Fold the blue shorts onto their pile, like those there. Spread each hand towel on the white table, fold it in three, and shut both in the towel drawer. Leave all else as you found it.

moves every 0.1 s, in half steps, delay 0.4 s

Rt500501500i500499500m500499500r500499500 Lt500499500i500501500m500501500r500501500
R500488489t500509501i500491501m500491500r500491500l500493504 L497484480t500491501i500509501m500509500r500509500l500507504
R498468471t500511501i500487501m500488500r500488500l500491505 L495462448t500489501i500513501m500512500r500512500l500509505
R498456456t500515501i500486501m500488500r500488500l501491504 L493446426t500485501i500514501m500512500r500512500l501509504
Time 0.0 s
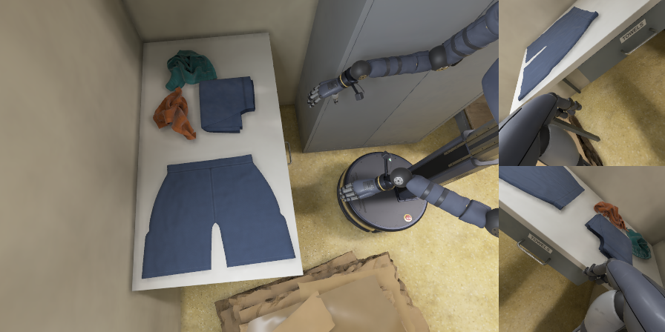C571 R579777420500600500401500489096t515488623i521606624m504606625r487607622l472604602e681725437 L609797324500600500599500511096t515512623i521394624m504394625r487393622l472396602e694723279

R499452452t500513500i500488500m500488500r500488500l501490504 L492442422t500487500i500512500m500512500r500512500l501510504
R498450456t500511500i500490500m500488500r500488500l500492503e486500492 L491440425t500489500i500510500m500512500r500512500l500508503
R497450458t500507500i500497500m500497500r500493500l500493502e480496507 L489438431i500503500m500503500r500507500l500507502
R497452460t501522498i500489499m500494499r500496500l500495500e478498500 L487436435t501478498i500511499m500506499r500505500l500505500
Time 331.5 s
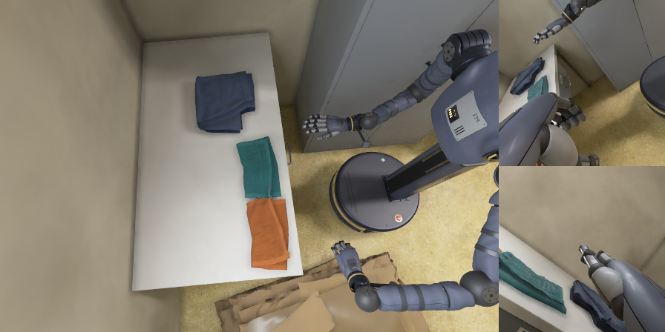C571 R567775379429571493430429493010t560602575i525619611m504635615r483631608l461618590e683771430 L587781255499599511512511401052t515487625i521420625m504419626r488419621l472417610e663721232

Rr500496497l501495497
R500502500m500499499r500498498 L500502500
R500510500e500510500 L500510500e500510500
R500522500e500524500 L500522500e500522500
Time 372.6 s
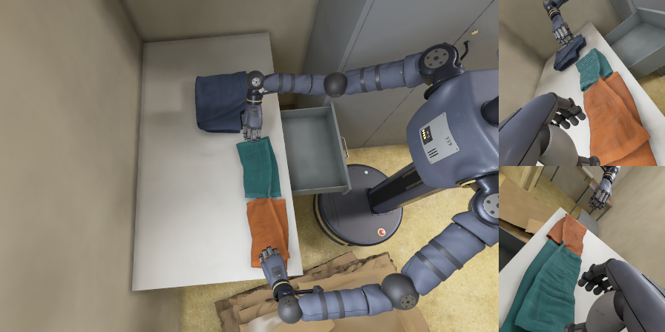C571 R503769380495599487498486401057t514511625i521582626m504582625r487584622l472586609e580731412 L520768249491599512525514404057t515489625i521417626m504418626r487417621l472415610e603716231

hold
hold
R500508500e501508498 L500508500e499502497
R500522500e501524498 L500522500e499516497
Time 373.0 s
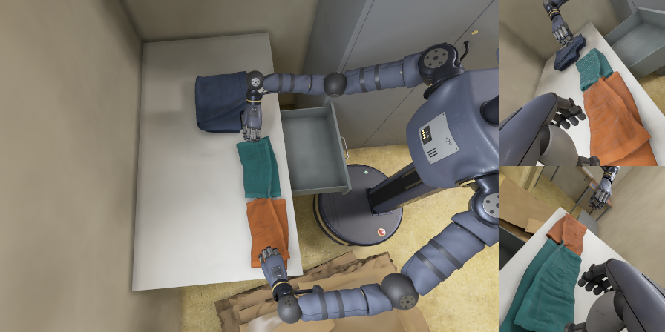C571 R503769380495599487498486401057t514511625i521582626m504582625r487584622l472586609e580730412 L519768249491599512525514404057t515489625i521417626m504418626r487417621l472415610e603716231

R500538500e500538500 L501538498e500536500
R500550500e502544501 L500550500e499546502
R499556502e502544501 L500554500e498546506
R499548502e500542500 L500546500e499542504
R500538500e500542500 L500538500e500540500
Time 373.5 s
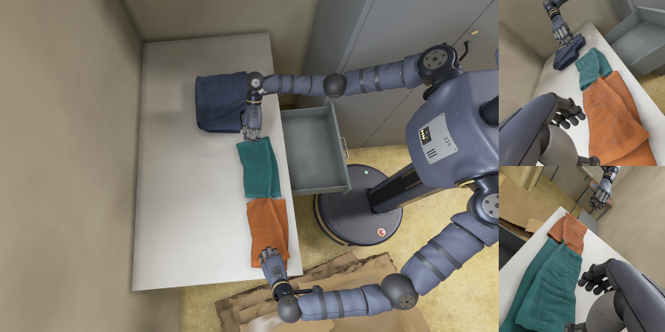C571 R503771380494599487498486401057t514511625i521582626m504582625r487584622l472586609e580732411 L519771249491599512525514404057t515489625i521417626m504418626r487417621l472415610e603717230

R501538498e500544500 L500540500e500542500
R500542500e502544501 L502544501e500544500
R500542500e502544501 L502544501e500544500
R500534500e500542500 L500534500e501540498
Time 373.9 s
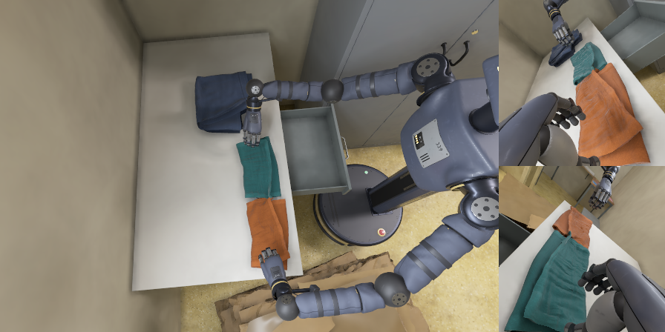C571 R502782380495599487497486401057t514511625i521582626m504582625r487584622l472586609e580742411 L519782249492599512525514404057t515489625i521417626m504418626r487417621l472415610e602727231

R502522501e500534500 L500520500e501530496
hold
hold
hold
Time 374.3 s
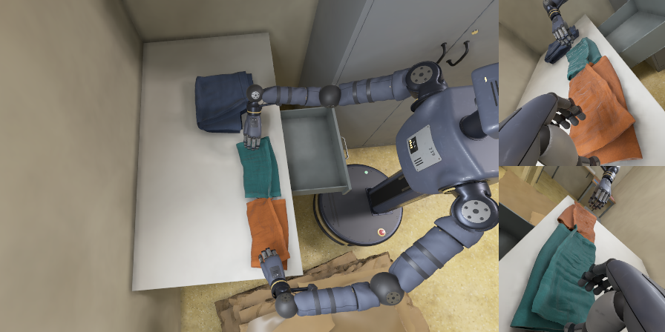C571 R502791380495599487498486401057t514511625i521582626m504582625r487584622l472586609e580751411 L519791249492599512525514404057t515489625i521417626m504418626r487417621l472415610e602736231

hold
hold
R499506502498500499500 L500508500t500502500i500498500m500497500r500498500l500498500
R499512502 L500516500503500499500
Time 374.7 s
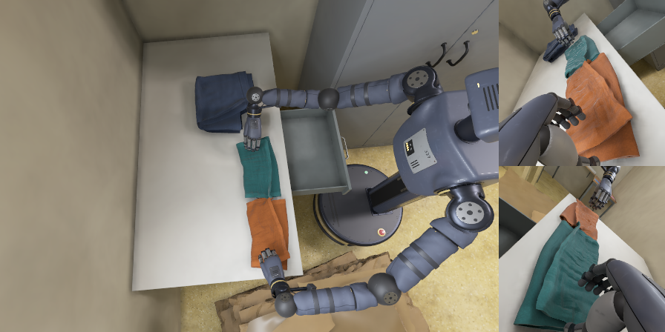C571 R503794380495599487498486401057t514511625i521582626m504582625r487584622l472586609e580755411 L519793249491599512525514404057t515489625i521417626m504418626r487417621l472415610e603740230

R499516504496500500500 L499518502504502500500
R499516502 L499518502
R501516503496500499500 L500518500503500499500
R501516503 L501518498503500499500
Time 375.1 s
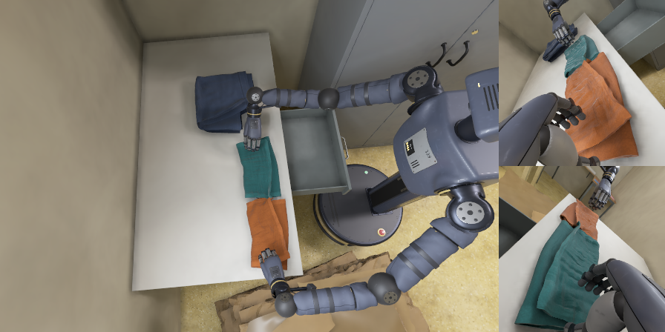C571 R503795380495599486497486401057t514511625i521582626m504582625r487584622l472586609e580755411 L519794249492599512525514404059t515490625i521416626m504416626r487416621l472413610e603740230

R499516502498500499500 L500518500
R500518500 L500518500
R500518500 L500518500500500500500
R502518501 L500516500
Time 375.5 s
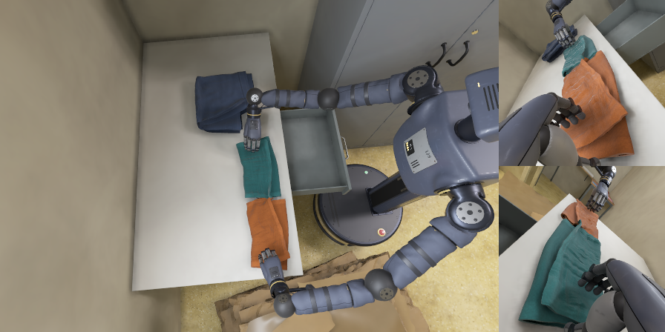C571 R503798381495598483498483401057t514511625i521582626m504582625r487584622l472586609e579755411 L519798249492599515525516405061t515491625i521415626m504415626r487415621l472413610e601741233

L500514500
Rt501499500
R499514497t502499500 Lt500501500
L500514500
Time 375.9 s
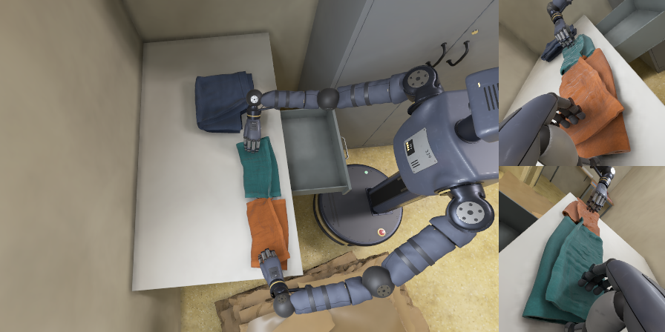C571 R502801381495598483497482402056t514511625i521583626m504583625r487584622l472586609e579754411 L519801249492598516524517405061t515491625i521415626m504415626r487415621l472413610e599742235

Rt502499500
hold
Rt502504501i500496500m500496501r500496500l500496500 Lt500497500i500502500m500504500r500505500l500503500
R500514496t501505501i500495500r500495500 L499514504t500496500i500503500m500505500l500504500
R498514493t501505500m500495500r500495500l500496500 L498514506t500495500m500505500r500505500
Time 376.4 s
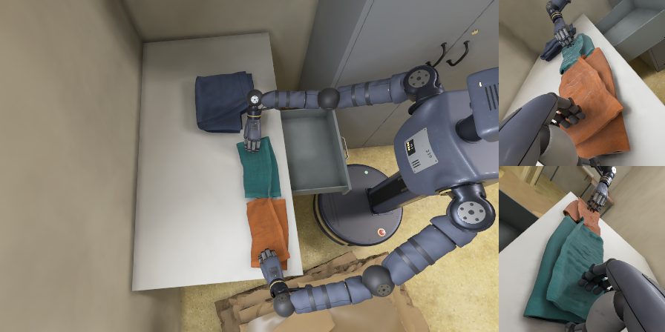C571 R503801381495598483498483401056t514511624i521583626m504583625r487584622l472586609e579754411 L519801249492599515524516404061t515491625i521415626m504415626r487415621l472413610e599742236

R499514491496500499500i500495500m500494500r500495500l500496500 L496514509504500500500i500504500m500505500r500505500l500503499
R500514489i500495500m500494500r500495500l500496500 L496512509i500504500m500505500r500505500l500503500
R500512489t501505500i500494500m500495500r500495500l500496500 L497512512t500495500i500504500m500506500r500505500l500504500
R500512489i500494500m500494500r500495500l500496500 L497512512t500499500i500505500m500506500r500505500l500505500
R500512489i500494500m500494500r500495500l500496500 L498512510i500506500m500506500r500504500
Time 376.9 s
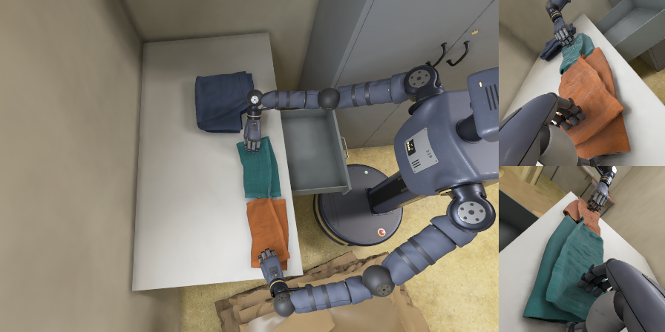C571 R503801381495599484498483401052t514512625i521579626m504579626r487579622l472582609e579754411 L519801250492599514525516404058t515491624i521417626m504419626r487419621l472417610e599742236

R500512489496500499500t501505500i500494500m500494500r500495500l500496500 L498512510504500500500i500506500m500506500r500505500l500504500
R500512489t501505500i500494499m500494499r500495500l500496500 L498512510i500506499m500506499r500504500l500505500
R500512489t501505500i500494499m500494499r500495500l500495500 L498512510t501498500i500507499m500506499r500504500l500505500
R500512489t501505500i500494500m500495500r500495500l500495500 L498514510i500506500m500506500r500504500l500505500
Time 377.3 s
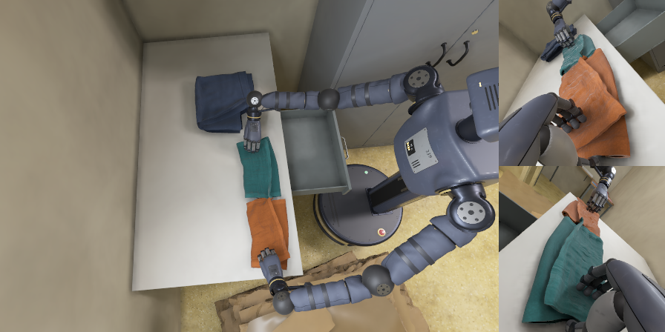C571 R502801379495598483497483402043t514515624i521573626m504573626r487573622l472577609e579755410 L519801251492598515525517405051t515490624i521422626m504425626r488425621l472421609e599743236

R501512492t501505500m500495500r500495500l500495500 L498514510r500504500l500505500
Rt501505500i500496500m500496500r500495500l500495500 Li500504500m500505500r500504500l500505500
R501510498499500497500t501505500i500494500m500495500r500495500l500494500 Li500506500m500505500r500504500l500505500
R501510498t500505500m500495500r500495500l500494500 L499512502m500505500r500504500l500505500
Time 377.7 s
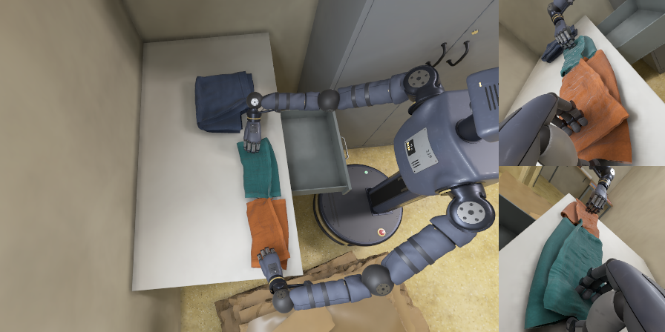C571 R502801377495598481497481402033t514518624i521566625m504566625r487567622l472572609e579755409 L518801253492598516525518405047t514493624i521430625m504432625r488431621l472427609e599743236

Rt500505500i500494500m500495500r500494500l500494500 Li500505500m500505500r500504500l500506500
Rt500506500i500493499m500495500r500494500l500494500 Li500506500m500506500r500504500l500506500
Rt500506500i500493499m500495500r500494500l500494500 Li500506500m500506500r500504500l500506500
Rt501507500i500496499m500494500r500494500l501494500 Li500507499m500506499r500504500l501506500
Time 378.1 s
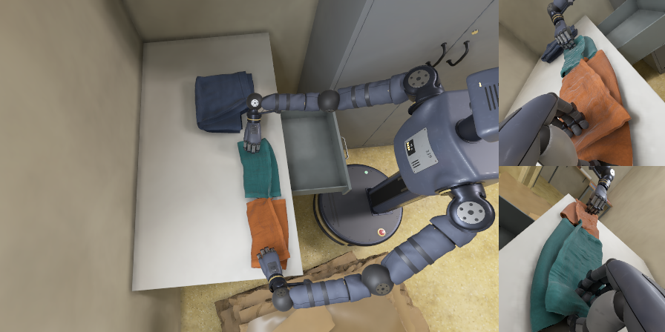C571 R502801376495598481497481402024t515522624i521561626m504561625r487561622l472565609e579755409 L518801254492598516525518405043t514494624i521435626m504438625r488435621l472433609e599743237

Rt501508500i500498499m500494499r500494500l501494500 Li500508499m500506499r500504500l501506500
Rt501504499r500494499l501494500 Lm500506499r500504500l500506500
Rt502520494i499487496m500494497 Li500506500m500505500r500504500l500506500
Rt504536485i498478491m501489494l500497500 Li500506499m500505500r500505500l500505500
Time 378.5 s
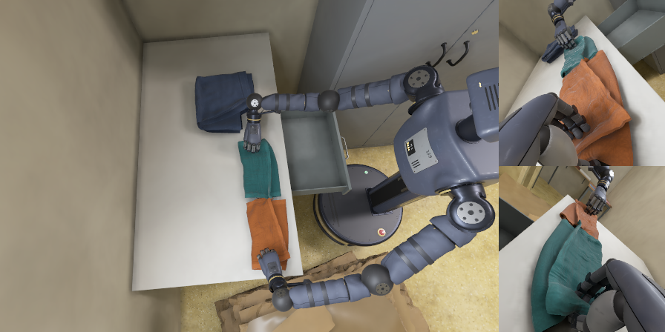C571 R503801376495598480497480402016t514525625i521557626m504556626r487554622l472557610e579755409 L518801254492598517525518405036t515494624i521441626m504443626r488440621l472440609e599743237

Rt506545477i497472487m501486493 Li500506499r500505500
Rm501487493 Lt501474497i499510496m500505497r500507500
Rm501486493 Lt503457491i498517492m501508495r500505500
Rt507541478i497473487m501485493 Lt505447482i497523487m502513493
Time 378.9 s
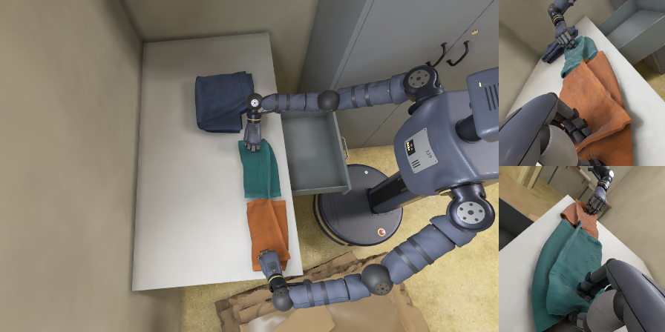C571 R503801376495598480497480402012t514529625i521557626m504554626r487548622l473550610e579755409 L518801254492598517525518405030t515493624i521447626m504449625r488445621l472448610e599743237

Ri496472487 Lt506456482i497522487
L501512498500500500500t506458482
Rt507542477i497471486m503484492 L501512498t506457481
Rt508543477i496470486
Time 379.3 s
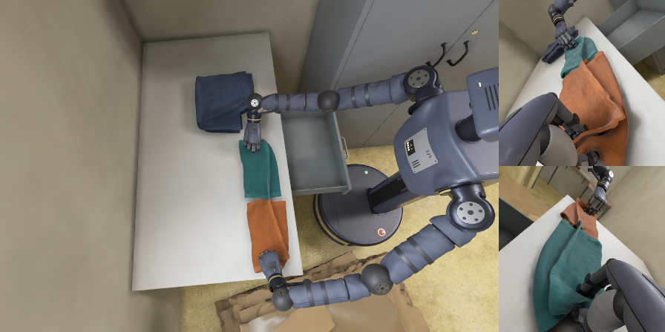C571 R502801376495598480497480402005t514534623i522555626m506553626r487547621l472549610e579755409 L518801255492598517524519405010t514479623i521454624m504454624r487452622l472451609e599743237

Rm504485493 Lt506457480m502512493
Rt508544476 L500512500t506457480
Rt508545476i496471485m504484492 L499510502499500497500
L501508503
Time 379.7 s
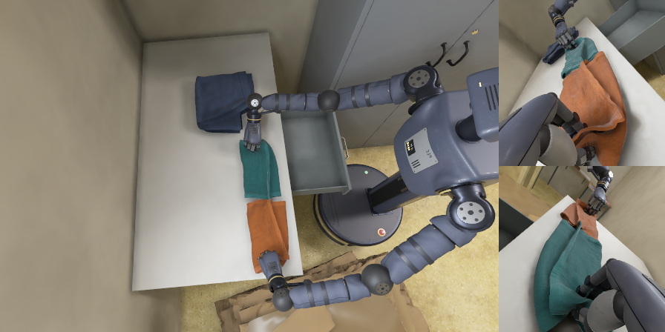C571 R503801376495598480497480402004t513534624i522554627m501551626r487547621l472549610e579755409 L518801254491598518524519405006t514475623i521453625m503453625r487453622l472451609e599743237

L501506503497500497500
Rt508546475 L501506503
hold
hold
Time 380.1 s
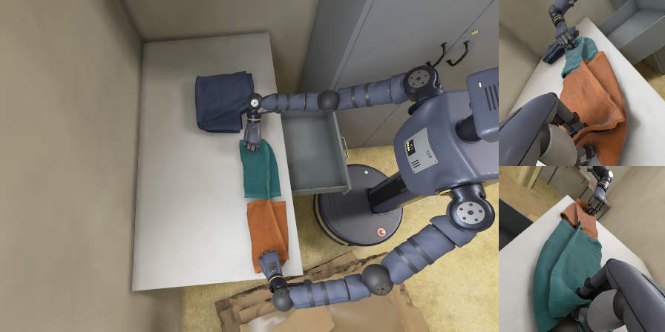C571 R502801376495598480497480402003t514533624i522552626m502551626r487547621l472549610e579755409 L518801254491598517525519405006t514474623i521452625m504453625r487453622l472451609e599743237

hold
hold
hold
hold
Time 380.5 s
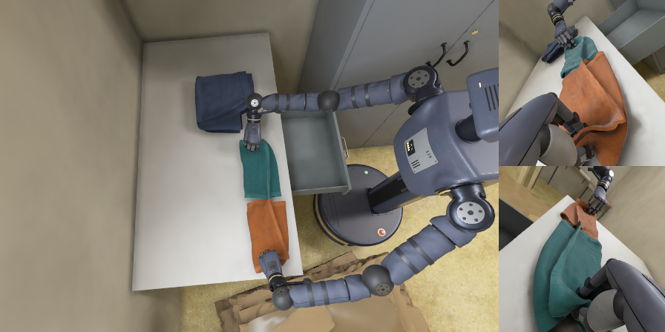C571 R502801376495598480497480402003t514533624i522553626m502551627r487547621l472549610e579755409 L518801255492598516525518405006t514474623i521452625m504453625r487453622l472451609e599743236

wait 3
R501508503 L500502500
R501502503 L500496500
R500498500 L500492500
R500492500 L502490501500500500500
R501488498 L502488501
R503486499500500500500 L500488500
L500492500
hold
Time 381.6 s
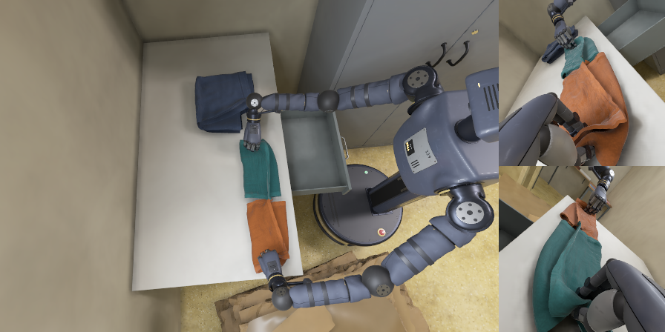C571 R502800376496598480497480402003t514533624i522552626m502551627r487547621l472549610e579755409 L518800255492598516525518405006t514474623i521452625m504453626r487453622l472451609e600743236

hold
L500500500
hold
hold
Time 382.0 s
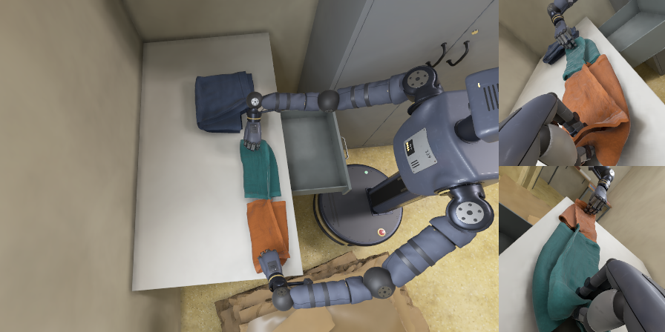C571 R503798376496598481497480402003t514533624i522552626m502551627r487547621l472549610e579756409 L518798255492598516525518405006t514474623i521452625m504453626r487453622l472451609e600743235

R500498500
hold
R501498498
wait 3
R501484498 L500484504502500501500
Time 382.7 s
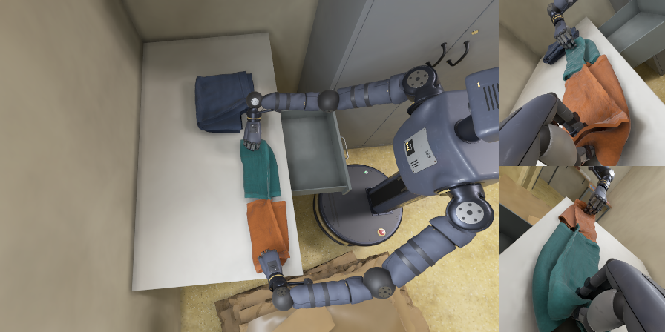C571 R503798376496598481497480402003t514533624i522552626m502551627r487547621l472549610e579756409 L518798255492598516525518405006t514474623i521452625m504453626r487453622l472451609e600743234

R502468494 L500468506
R503462493 L500462506502500501500
R504462491498500499500 L501462509504500501500e501488486
R502462490 L500462511
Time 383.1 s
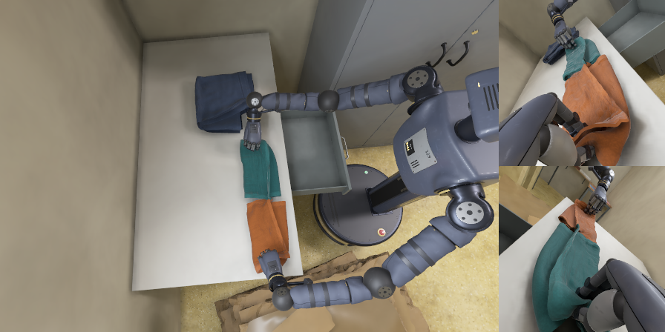C571 R503798375496598481497480402003t514533624i522552626m502551627r487547621l472549610e579756409 L518797255492598516525518405006t514474623i521452625m504453626r487453622l472451609e600743234

R502462490 L499462508502500501500
R502464490 L498462510
R502464490e497498490 L500462511503500499500
R503462488 L499464513504500500500
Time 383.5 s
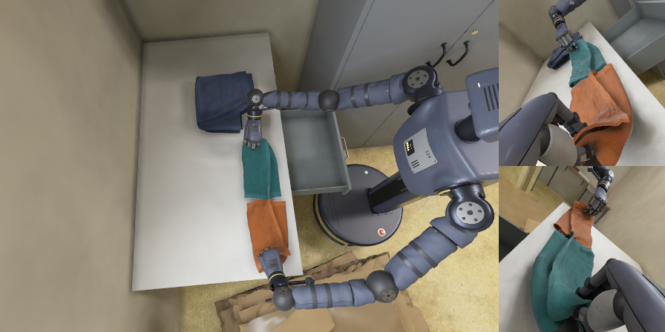C571 R503789374496598480497480402003t514533624i522552626m502551627r487547621l472549610e580756410 L518789257491598518524520405006t514473623i521452625m504453626r487453622l472451609e602741232

R503464486498500499500 L499464513
R502464484 L499464514502500501500
R502468484 L500466515502500501500
R502478490 L500480511
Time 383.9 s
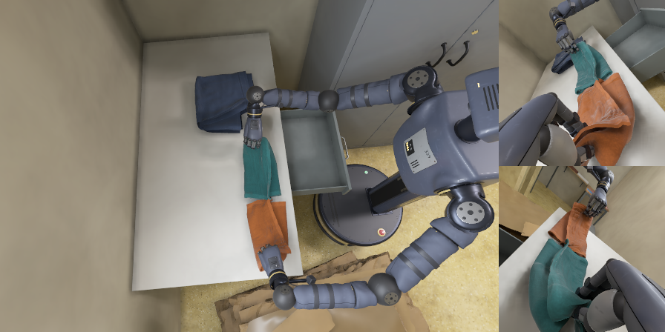C571 R504782371496598480497480402003t514533624i522552626m502551627r487547621l472549610e579755409 L518781259492598520524521405006t514473623i521452625m504453626r487453622l472451609e602739230

hold
hold
hold
hold
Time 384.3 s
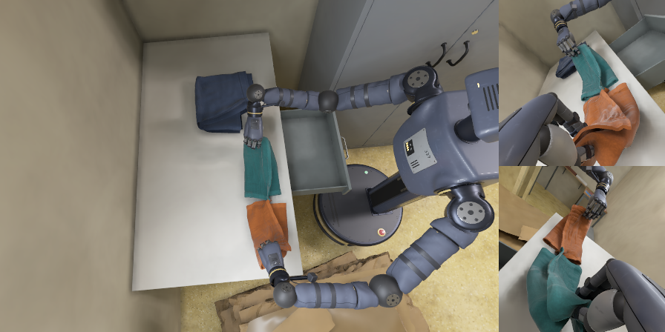C571 R504774368496598479497479402003t514534624i522552626m502551627r487547621l472549610e578754408 L517774262491597521524523406006t514473623i521452625m504452626r487453622l472451609e602737229

hold
hold
hold
hold
hold
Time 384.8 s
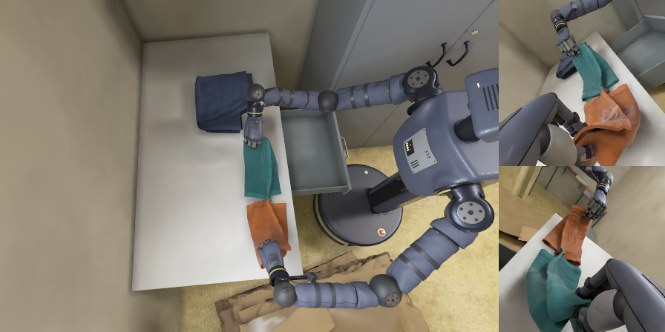C571 R504774368496598479497479402003t514534624i522552626m502551627r487547621l472549610e577754407 L517774262491597522524523406006t514473623i521452625m504452626r487453622l472451609e602737229

R503484493 L501482509502500501500
R503468482 L499466519
R503460475499500502500 L497460523502500501500
R505462476 L497462523502500501500
R505464476 L499464525504500501500e497486497
R503466475498500499500e493486502 L498466527
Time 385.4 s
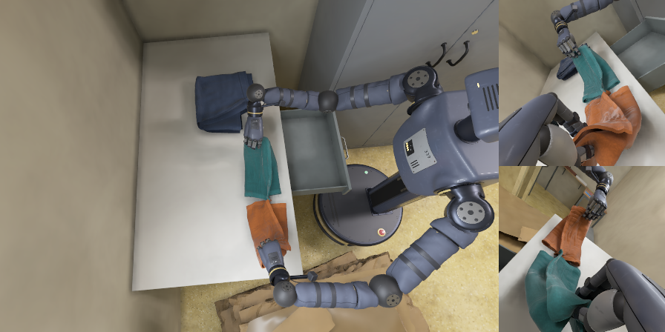C571 R504772367496598479497479402003t514534624i522552626m502551627r487547621l472549610e577753407 L517772264491597522524524406006t514473623i521452625m504452626r487453622l472451609e602737229

R505466472 L498468527502500501500
R505468472 L497468529504500501500
R504468469e491486494 L496470531
R504470467498500499500e493486502 L498470532503500499500
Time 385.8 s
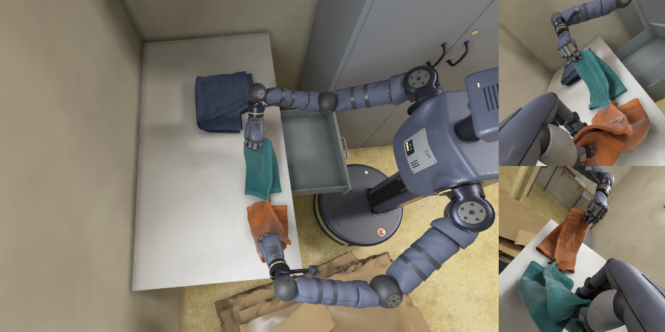C571 R505764361495598479497478402003t514534624i522552626m502551627r487547621l472549610e576752405 L517764269490597524524526406006t514473623i521452625m504452626r487453622l472451609e601735229

R506472468e493488497 L498472533503500499500
R506474468e493488497 L498474533504500501500
R505474465e492484499 L497476535
R506474464e493484495 L497476535
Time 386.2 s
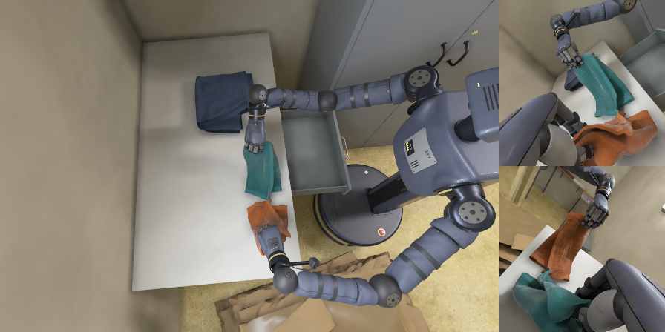C571 R506757355496597478497478403003t514534624i522552626m502551627r487547621l472549610e574749405 L516757275490596526524528407006t514473623i521452625m504452626r487453622l472451609e600733230

R504476463497500501500e493486495 L496476537504500501500
R505480461e493486497 L496478537
R507482462e492486493 L495482539
R507482460e493486491 L496484542502500501500
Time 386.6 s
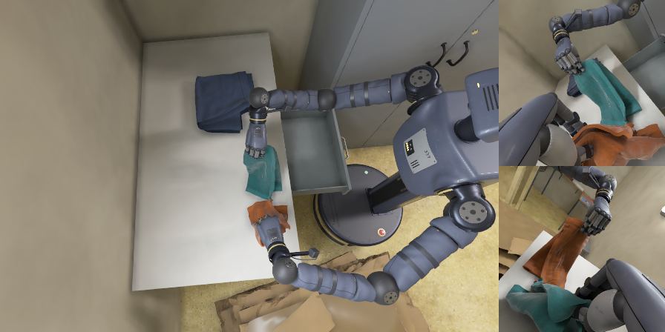C571 R507752348496597478497477403003t514534624i522552626m502551627r487547621l472549610e572746404 L515752283489596527524529407006t514473623i521452625m504452626r487453622l472451609e598732231

R506484457e493484491 L496486542504500501500
R506484457498500499500e494486489 L496484542504500501500
R506482464e495488485 L497480535
R505480470e496490483 L499478530502500501500
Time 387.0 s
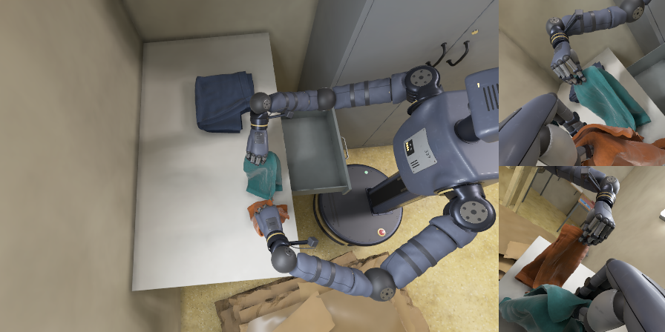C571 R508748339496597477497477403003t514534624i522552626m502551627r487547621l472549610e571742403 L514748291489595529523531408006t514473623i521452625m504452626r487453622l472451609e595731234

R508472475 L502472527
R511466478 L504466523502500501500
R510458485 L508458518
R511458487 L509458514502500501500
